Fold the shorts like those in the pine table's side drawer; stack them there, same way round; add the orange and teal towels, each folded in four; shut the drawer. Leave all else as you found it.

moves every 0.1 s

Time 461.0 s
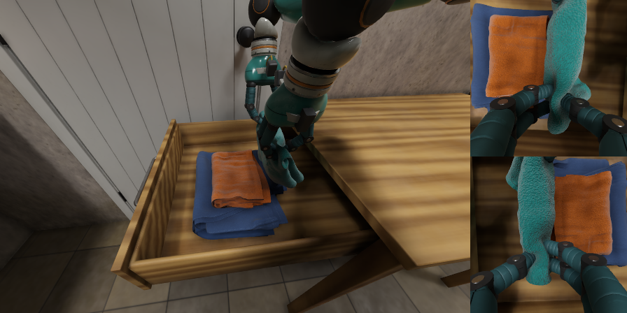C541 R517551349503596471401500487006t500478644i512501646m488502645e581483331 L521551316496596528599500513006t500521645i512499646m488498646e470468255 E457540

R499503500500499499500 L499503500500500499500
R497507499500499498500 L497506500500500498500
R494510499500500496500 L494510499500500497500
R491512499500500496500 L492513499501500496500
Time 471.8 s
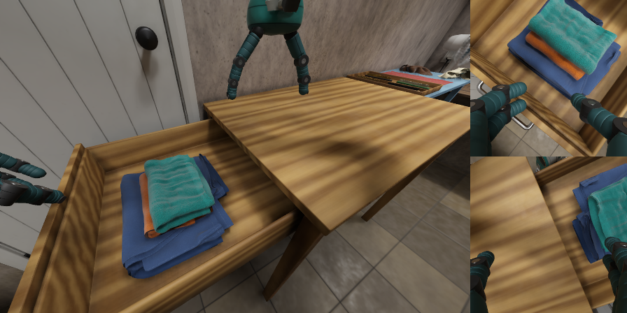C541 R515525332502599486401500486126t500425645i512574646m488574646e589469330 L430544285517591537591501458053t500535645i512466647m488465647e395458200 E457540

L488500485500495499500 B500500476
L488500485500496500500 B500500476
L489500485500496500500 B500500476
L490500485500496500500 B500500477
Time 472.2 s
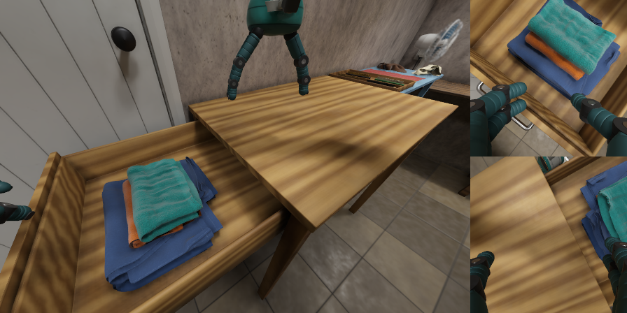C541 R515525332502599486401500486126t500425645i512574646m488574646e589469330 L425544278515591538593500464053t500535645i512466647m488465647e393457193 E457540

L490500485500495500500 B500500478
L490501485500495500500 B500500479
L491501486500496500500e498495487 B500500479
L492500487500496500500 B500500480
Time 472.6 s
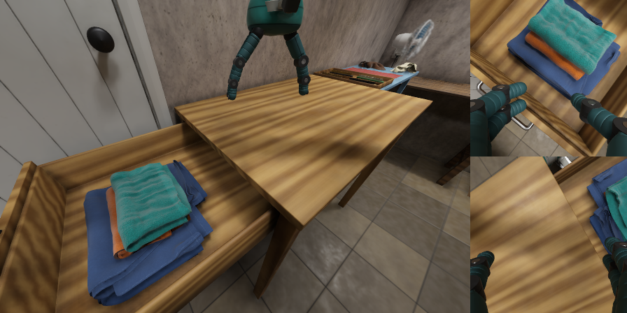C541 R515525332502599486401500486126t500425645i512574646m488574646e589469330 L421544272512591539596500471053t500535645i512466647m488465647e392456186 E457540

L492499488500496500500 B500500481
L493500487499497500500 B500500482
L493500488500497500500 B500500483
L494500489500497500500 B500500484
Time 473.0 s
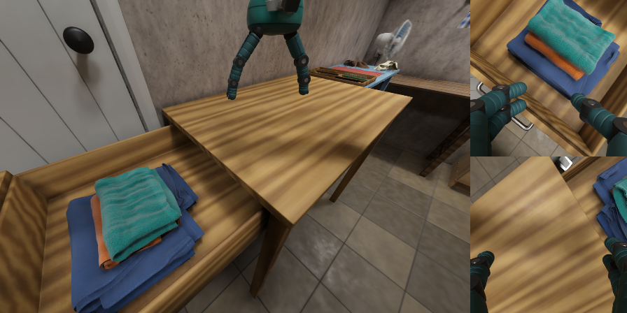C541 R515525332502599486401500486126t500425645i512574646m488574646e589469330 L418544266510591540597500476053t500535645i512466647m488465647e391455181 E457540

L494500490500497500500 B500500486
L495500491500497500500 B500500487
L496500491500497500500 B500500488
L496500492 B500500489
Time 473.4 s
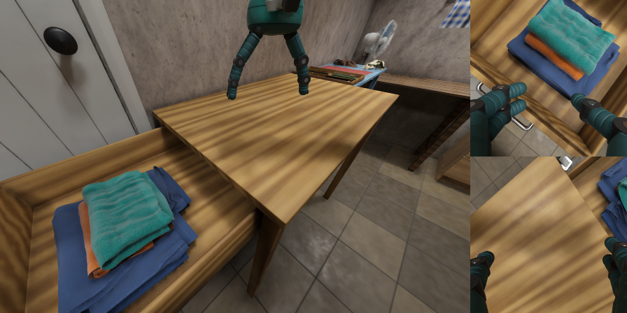C541 R515525332502599486401500486126t500425645i512574646m488574646e589469330 L416544262508591540598500480053t500535645i512466647m488465647e391454176 E457540

L496500493500498500500 B500500490
L497501494 B500500491
L498500495500499500500 B500500493
L498500496500499500500 B500500495
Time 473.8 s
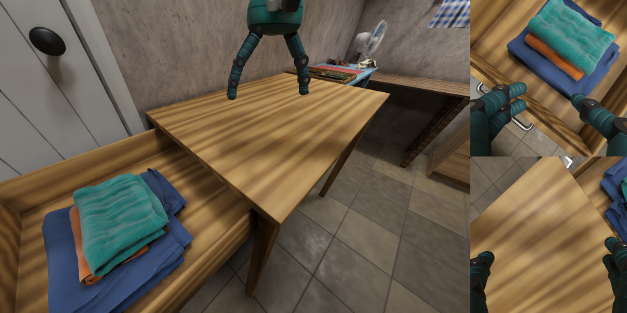C541 R515525332502599486401500486126t500425645i512574646m488574646e589469330 L414544260507591540598500482053t500535645i512466647m488465647e391454173 E457540

L499500497 B500500496
hold
hold
L499500500
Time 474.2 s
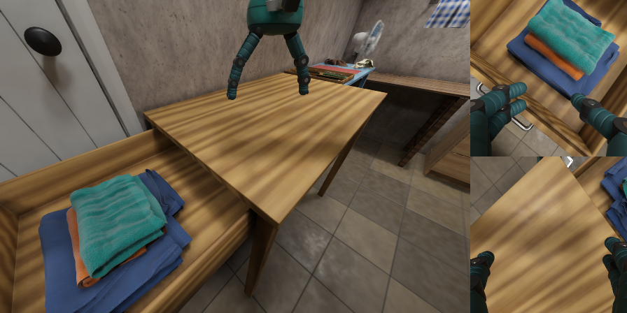C541 R515525332502599486401500486126t500425645i512574646m488574646e589469330 L414544259507591540599500483053t500535645i512466647m488465647e391454172 E457540

hold
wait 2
E505500
E526500
E557500
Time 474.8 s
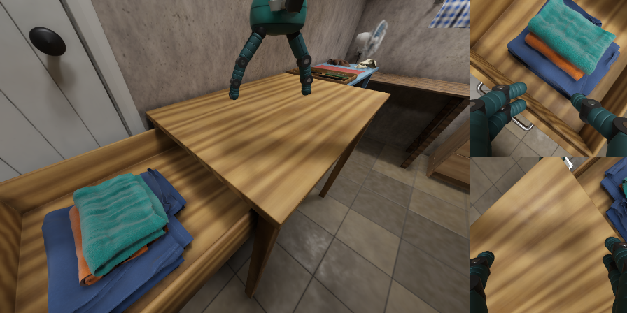C541 R518525332501599486401500489126t500425645i512574646m488574646e592469328 L414544261508591540598500480053t500535645i512466647m488465647e389454175 E459540

E590500
E612500
E617500
E603500
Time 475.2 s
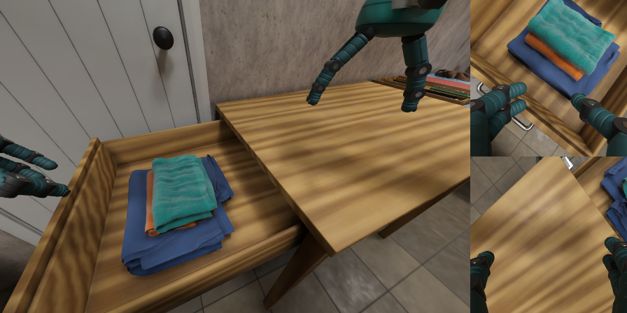C541 R558525316496599487405500531126t500425645i512574646m488574646e624469282 L435544293524591533581500442053t500535645i512466647m488465647e377454225 E483540

E572500
hold
hold
hold
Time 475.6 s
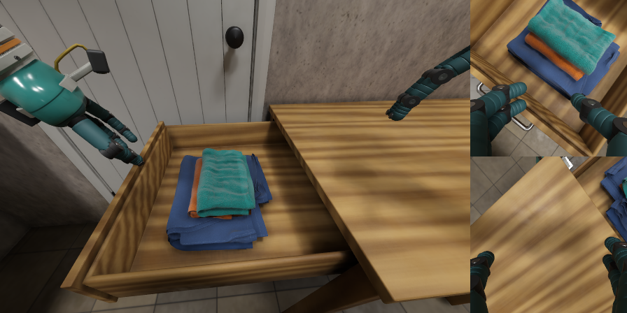C541 R577525299493599488415500553126t500425645i512574646m488574646e633469250 L452544307531591527565500424053t500535645i512466647m488465647e380454256 E497540

hold
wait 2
Lt500499500i500501500m500501500
L496502501500501499500t500495500i500505500m500505500
L492504502501503497500
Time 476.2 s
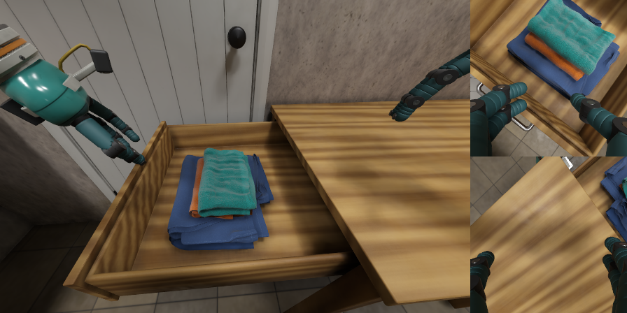C541 R578525298492599488415500553126t500425645i512574646m488574646e633469250 L452544308532591526564500423050t500534645i512467647m488467647e379454256 E497540

L487506503502505496500t500495500i500505500m500505500
L483507505503507495500t500495500i500505500m500505500
L482508505503507494500t500495500i500505500m500505500
L482508505503507494500t500495500i500505500m500505500
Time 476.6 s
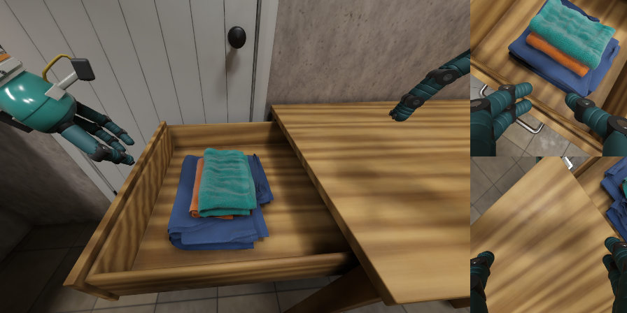C541 R578525298492599488415500553126t500425645i512574646m488574646e633469250 L446547310541587526557499418037t500528645i512474647m488473647e375456251 E497540

L482508506503507494500t500495500i500505500m500505500
L482508506503507494500t500495500i500505500m500505500
L482508505503507494500t500495500i500505500m500505500
L482508505503507494500t500495500i500505500m500505500
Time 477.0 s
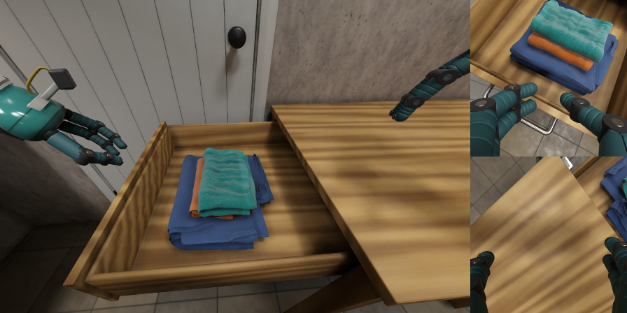C541 R578525298492599488415500553126t500425645i512574646m488574646e633469250 L438550312551582526548498413026t500522645i512479647m488479647e372462246 E497540

L482508506503507494500t500495500i500505500m500505500
L483509506503507494500t500495500i500505500m500505500
L484510505503508494500t500495500i500505500m500505500
L485512505503508494500t500495500i500505500m500505500
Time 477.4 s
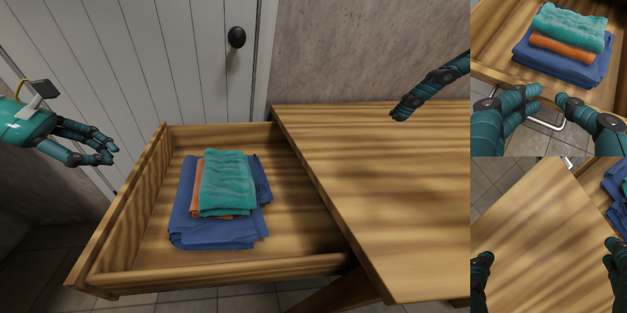C541 R578525298492599488415500553126t500425645i512574646m488574646e633469250 L431554314560576523539497408014t500515645i512485647m488484647e370471242 E497540

L487515506503507494500t500495500i500505500m500505500
L489518506503506495500t500495500i500505500m500505500
L490521506503505496500t500495500i500505500m500505500
L492523506502505496500t500495500i500505500m500506500
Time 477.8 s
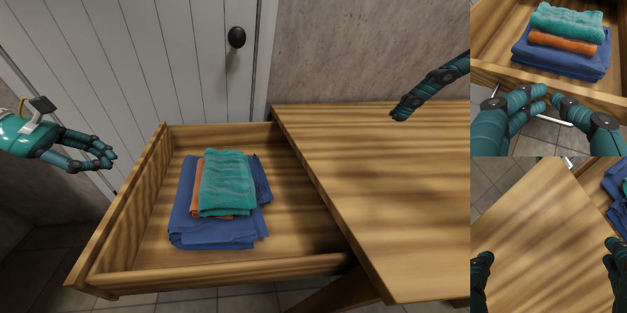C541 R578525298492599488415500553126t500425645i512574646m488574646e633469250 L426561317568571520530499405002t500509645i512491647m488490647e371481242 E497540

L495525506502505496500t500496500i500505500m500506500
L497525505503505496500t500497499i500503499m500503499
L500526504502504497500t500488495i500510496m500509496
L503525503t500480489i500516492m500516492
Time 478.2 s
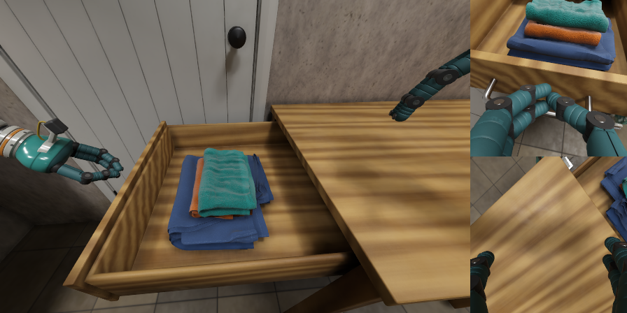C541 R578525298493599488415500553126t500425645i512574646m488574646e633469250 L424572319573566517523500403000t500504645i512496646m488495646e377494246 E497540

L505520502t500479487i500517491m500517491
L505514501t500488493i500510495m500510495
L503507500t500495497i500505498m500505498
L501502500500500500500t500501500i500501500m500501500
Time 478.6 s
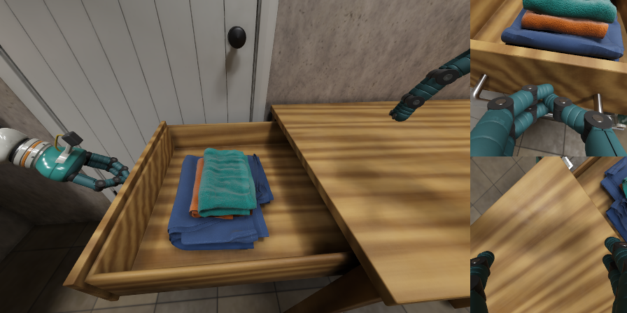C541 R578525298492599488415500553126t500425645i512574646m488574646e633469250 L426579319573566517523500403000t500502644i512497645m488497645e380498247 E497540

Lt500501500i500499500m500499500
hold
L501500500
L503500500
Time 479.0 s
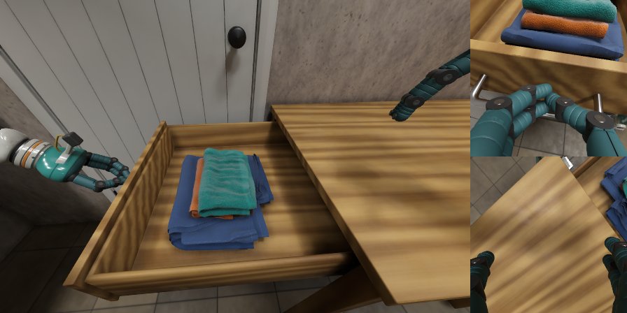C541 R578525298492599488415500553126t500425645i512574646m488574646e633469250 L426579319573566517523500403000t500504644i512496646m488496646e380498247 E497540

L506500501
L508500501i500501500
L509500501
L508500501
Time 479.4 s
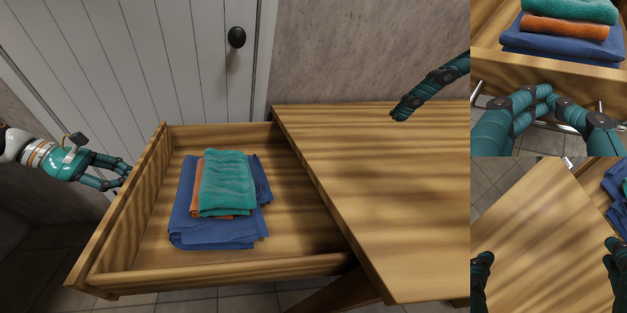C541 R578525298493599488415500553126t500425645i512574646m488574646e633469250 L429579320573566517523500403000t500504644i512496646m488496646e381499248 E497540

L509500500
L513500500
L517499500
L520499501
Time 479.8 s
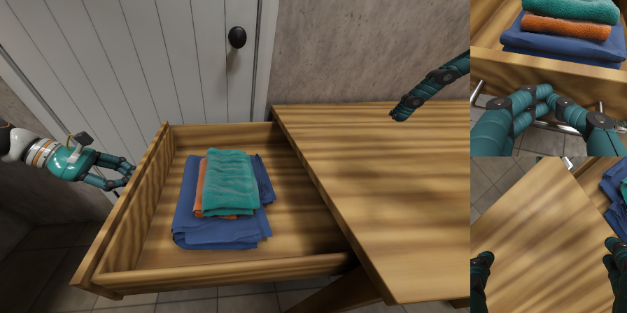C541 R578525298493599488415500553126t500425645i512574646m488574646e633469250 L432579320573566518523500403000t500504644i512496645m488496646e381498248 E497540

L522499501m500501500
L524500501
L525500501
L526499501
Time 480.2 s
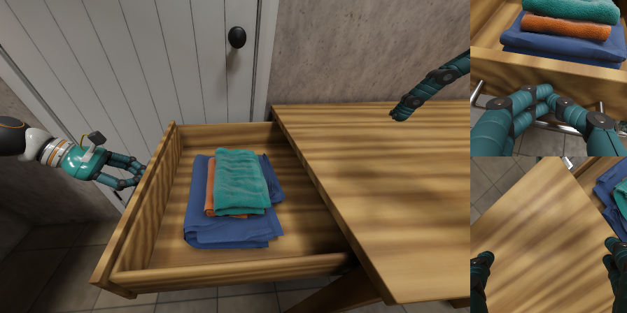C541 R578525298493599488415500553126t500425645i512574646m488574646e633469250 L439579321573566518523500403000t500504644i512497645m488496646e382499249 E497540

L527499501
L527500501
L526500501i500500501
L526500501
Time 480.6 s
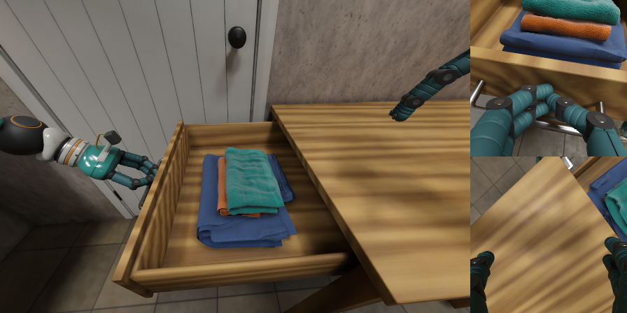C541 R578525299493599488415500553126t500425645i512574646m488574646e633469250 L446579321573566518523500403000t500504644i512497645m488496646e384500251 E497540

L527500501i500499501
L527500501e508499510
L526500501t500500499
L526499501
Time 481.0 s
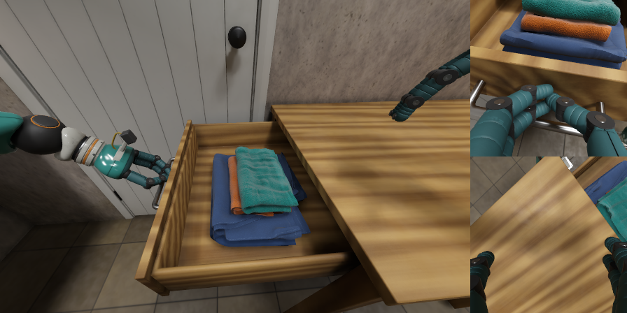C541 R578525298493599488415500553126t500425645i512574646m488574646e633469250 L454579322573566518523500403000t500505644i512497645m488496646e386499254 E497540

L526499501
L526500501t500499500m500501500
L526500501
L527499501t500499500
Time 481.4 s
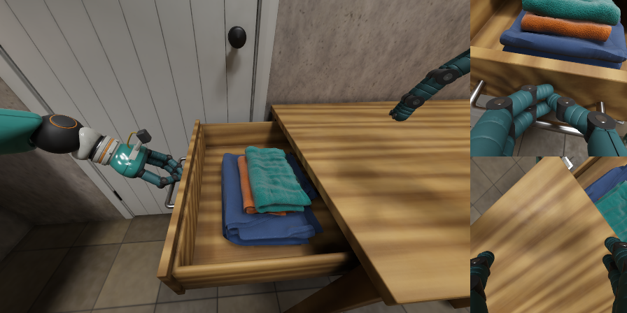C541 R578525299493599488415500553126t500425645i512574646m488574646e633469250 L462579323573566518523500403000t500505644i512497645m488497646e389500257 E497540

L527499501
L526500501
L526500501
L526500501
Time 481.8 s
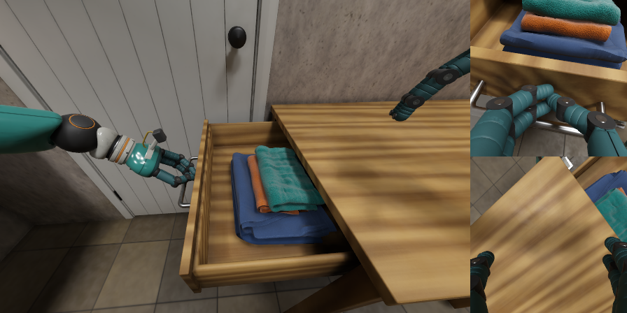C541 R578525299493599488415500553126t500425645i512574646m488574646e633469250 L470579324573566518523500403000t500505644i512497645m488497646e393501260 E497540

L526500501
L526500501e513498511
L525500501
L522500500
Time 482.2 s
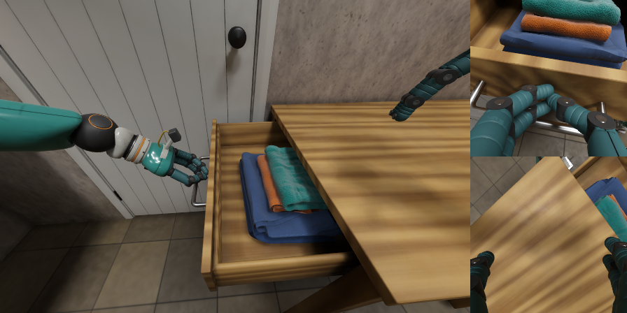C541 R578525299493599488415500553126t500425645i512574646m488574646e633469250 L478579324573566517523500403000t500505644i512498644m488497646e397500263 E497540

L519500500
L516500500
L514500500
hold
